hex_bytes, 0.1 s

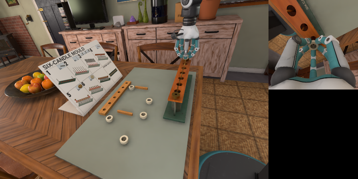R 246 280 693, 0 100 0, 38 0 93, 26, tips 0 -21 146, 21 -6 146, 13 17 146, -12 17 145, -20 -6 146. Base. Camera 455, -7 56 83, 99 12 0

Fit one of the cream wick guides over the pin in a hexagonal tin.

802803875800800800ED0800800800800800800800800800800800800800800800800800800
